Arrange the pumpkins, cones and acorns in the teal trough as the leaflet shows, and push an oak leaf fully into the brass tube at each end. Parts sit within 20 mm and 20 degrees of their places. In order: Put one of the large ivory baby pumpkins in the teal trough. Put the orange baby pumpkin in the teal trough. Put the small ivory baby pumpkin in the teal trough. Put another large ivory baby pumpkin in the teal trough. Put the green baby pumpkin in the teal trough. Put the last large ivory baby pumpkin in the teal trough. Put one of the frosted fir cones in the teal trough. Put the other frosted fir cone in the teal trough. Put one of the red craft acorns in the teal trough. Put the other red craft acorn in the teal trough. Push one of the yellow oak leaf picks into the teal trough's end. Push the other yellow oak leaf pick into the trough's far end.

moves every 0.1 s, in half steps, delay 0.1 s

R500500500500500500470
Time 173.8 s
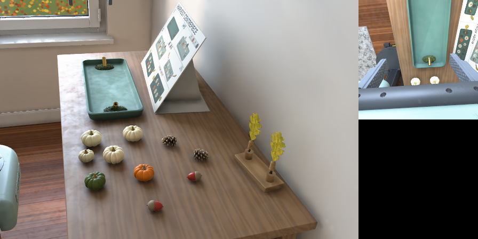C532 R435581547500600500596500528110e398525465

R503504495
R507514487500502500500
R517528471500508500500
R526544453500518500500
R535554441500526500500
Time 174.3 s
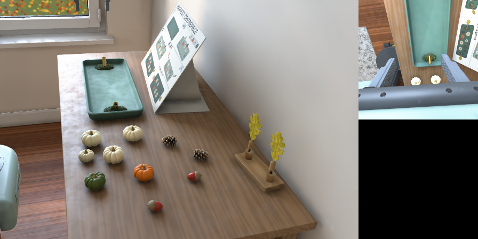C532 R438586543500600500597500524080e398524462

R537560434500530500500
R539562433500532500500
R540560432500534500500
R539562433500534500500
R537562431500532500500
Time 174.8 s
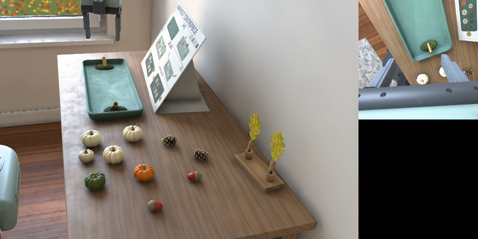C532 R448603524500600500600500493080e397521454

R539562433500532500500
R539562433499532498500
R539562433499532498500
R539562433500534500500
R540562432500534500500
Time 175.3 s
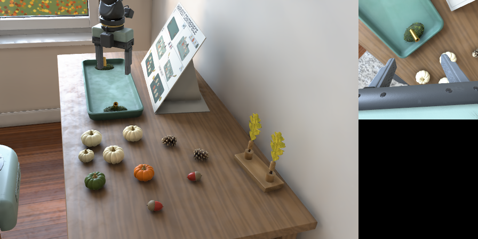C532 R459621505500600500593500463080e399520451

R540562432500532500500
R537562431500532500500
R537562434500532500500
R535556438500528500500
R530548448500522500500
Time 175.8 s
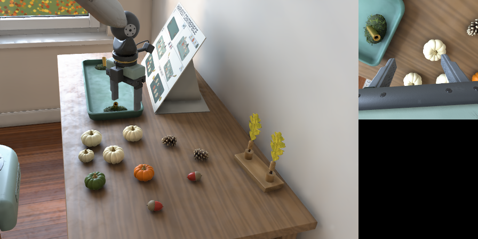C532 R470638487500600500576500436080e407523453

R521534462499514498500
R514522476
R507512487500502500500
hold
hold
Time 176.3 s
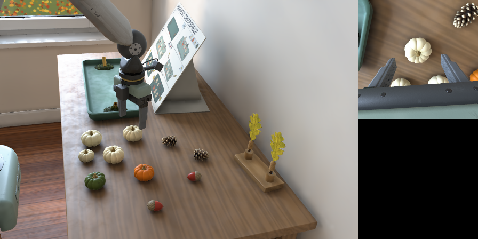C532 R474646479500600500570500429080e413525454

hold
R500502500
R501516502
R501532502
R501546502
R500554503500500500489
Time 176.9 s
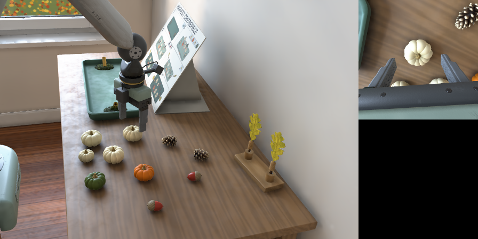C532 R475649479500600500570500429080e415527456

R500544500
R500526500500500500473
R500512500
hold
hold
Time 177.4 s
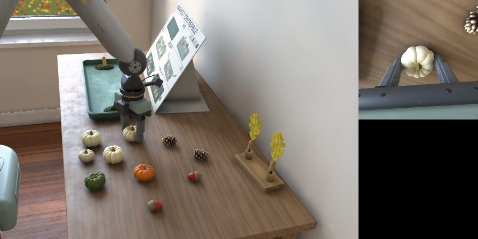C532 R475658479500600500570500429057e420530460

hold
R501502502
R501492502
R500468500
R500446500
R500442500
R500454500
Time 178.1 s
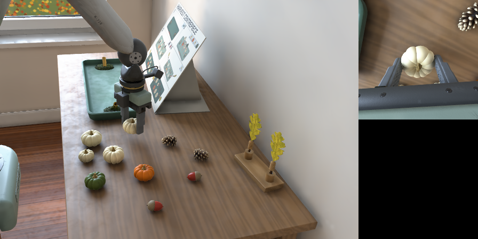C532 R475650479500600500570500429057e416528457

R500474500
hold
hold
hold
R498490507
R494480521500502500500
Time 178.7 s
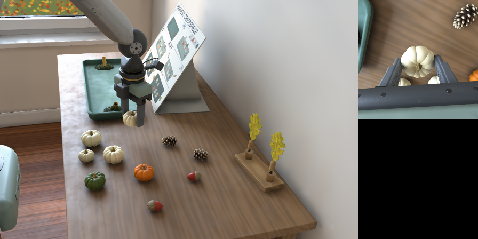C532 R475645479500600500570500429057e413525455

R486478547500508500500
R481482572500514500500
R476488588500518500500
R476494594500522500500
R474498598500522500500
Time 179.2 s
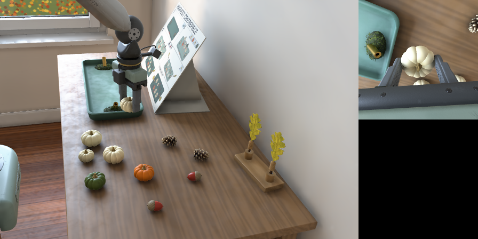C532 R470640494500600500563500422057e409526459

R474500598500522500500
R474500598500522500500
R475500600502522499500
R474500598502524499500
R474500598501524502500
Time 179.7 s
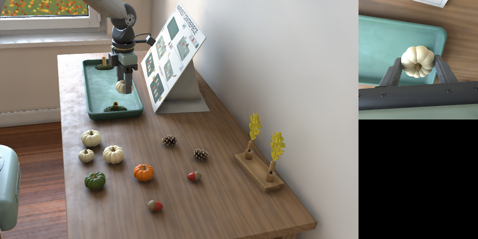C532 R463640522500600499545499411057e406532473

R474500598501522502500
R475500597500522500500
R475500597502522499500
R475500597502522499500
R474500598500522500500
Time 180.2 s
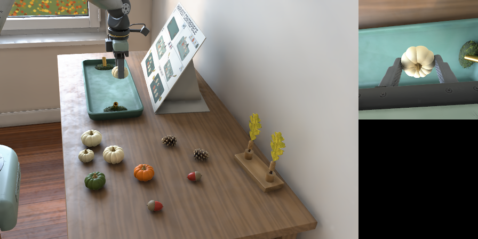C532 R456640549500600500523500403057e403542488

R475502600500522500500
R475510597502522499500
R474516593503520500500
R479532579503512500500
R485546558502506499500
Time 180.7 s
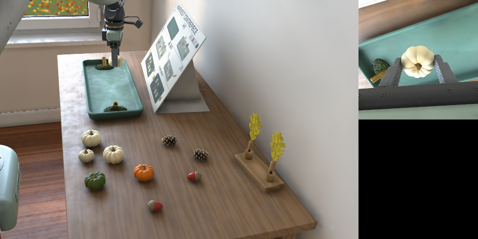C532 R449642576500600499502499400057e402559503

R492552532
R498552510
R500540500
R500526500
R502512499
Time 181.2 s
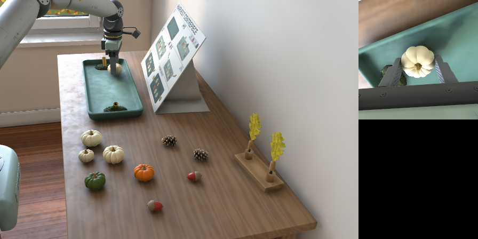C532 R447655584500600500499500400057e403571509

R502508499500500500510
hold
R500508500
R500500500
hold
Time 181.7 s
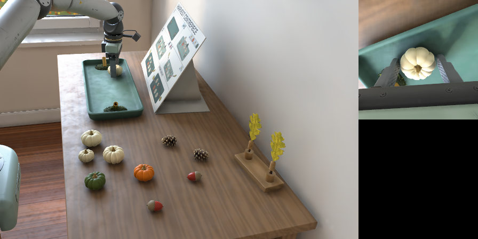C532 R447657584500600500499500400067e403572509

hold
R500484500
R502468499
R502448490
R505438478
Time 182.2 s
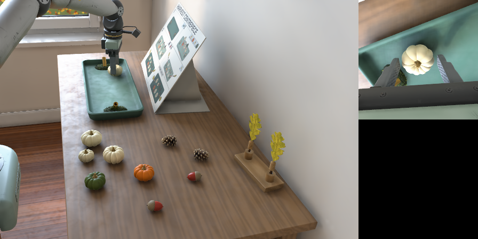C532 R447652584500600500500500400067e403570509

R513444449500498500500
R520464420498496501508
R525480403498496501500
R527492399500496500500
R528496398500494500500
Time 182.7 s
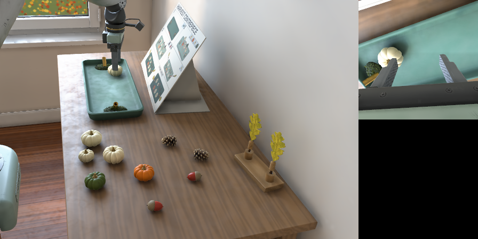C532 R452641565500600500502500400075e401552498

R528498395498494501500
R527500396498494501500
R528500398
R528498398499496498500
R527500396499494498500
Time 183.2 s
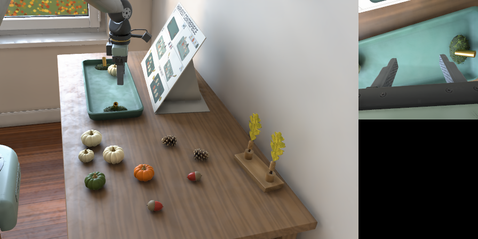C532 R460641536500600500507500400075e403538483

R525500397498494501500
R528500398498494501500
R528498398500494500500
R527498396500496500500
R525500397498496501500
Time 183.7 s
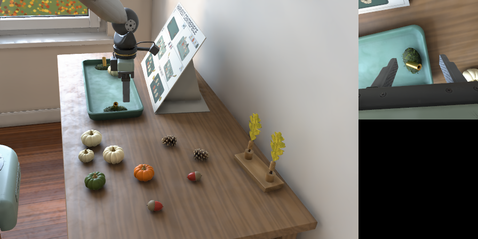C532 R467640507500600501513501401075e405529469

R525500397498494501500
R528500398499494498500
R528500398499494498500
R527500396500494500500
R525500397498496501500
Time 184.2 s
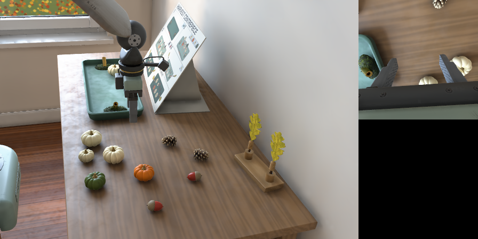C532 R475641478500600500519500402075e408525457

R527500399498496501500
R528500398500494500500
R527502396500494500500
R526506402499496498500
R524514412499496498500
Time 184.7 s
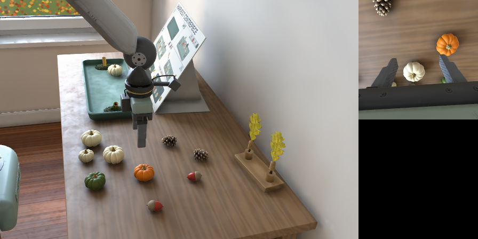C532 R482641449500600500524500403075e413523447

R519520428
R512522454
R505520478
hold
hold
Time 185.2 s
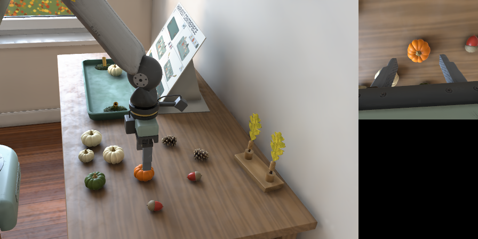C532 R486646435500600500525500403075e420525444

R500500500
hold
R500504500
R500516500
R500530500
R500544500
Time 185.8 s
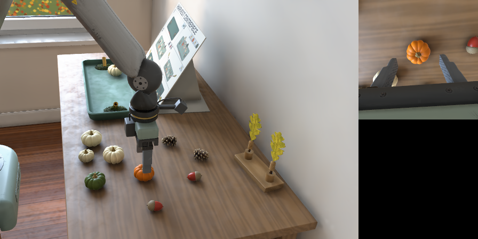C532 R486649435500600500525500403075e421526445

R500550500500500500489
R500542500
R500526500500500500479
R500512500
hold
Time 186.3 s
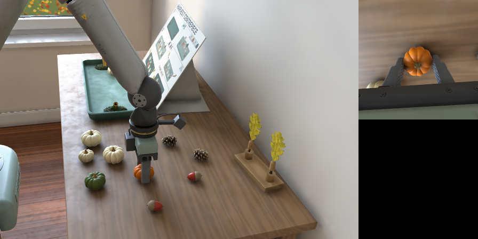C532 R486658435500600500525500403049e428530446

hold
R500506500500500500493
R500500500500500500504
R500490500
R502466499
R502446499
R500444500
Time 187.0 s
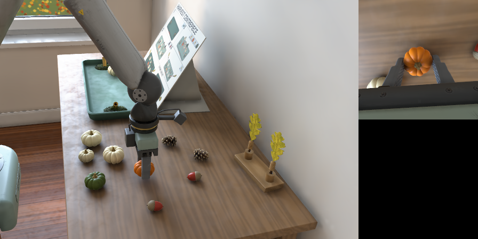C532 R486653435500600500525500403049e426529446

R498454501
R500474500
hold
hold
hold
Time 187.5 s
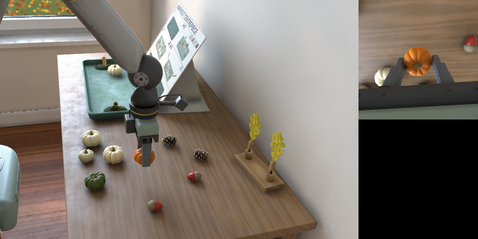C532 R486645435500600500525500403049e420525444

R498490510
R490478523
R480476552
R470480578
R464488596
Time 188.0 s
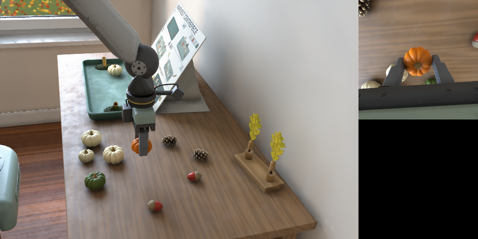C532 R483641444500600500525500403049e415524445

R461496601
R462498603
R463498601
R462500603
R461500601
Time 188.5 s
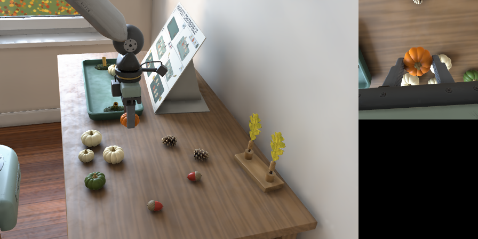C532 R472640472500600499525499403049e407522451

R461500601
R462500603e493508529
R462500603
R462500600
R460500604
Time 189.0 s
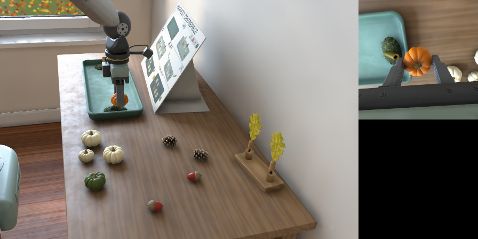C532 R461640500500600499525499403049e403524460

R462500603
R461500601
R462500603
R463500601
R461502601
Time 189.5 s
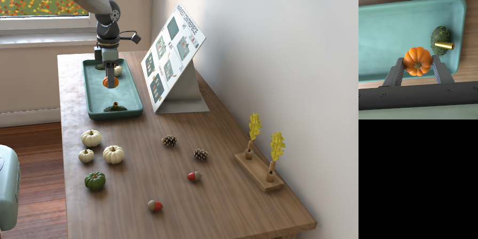C532 R451640529500600499525499403049e400530473

R461500601
R462500603
R462504603
R462512600
R468528588
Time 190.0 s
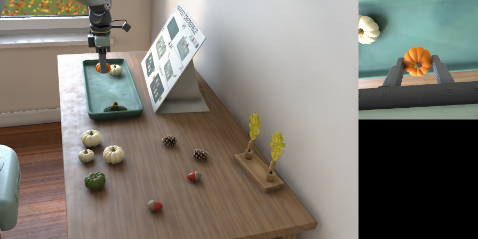C532 R440640558500600499525499403049e397540488

R472542571
R484554541
R497558515
R501548502
R500530500
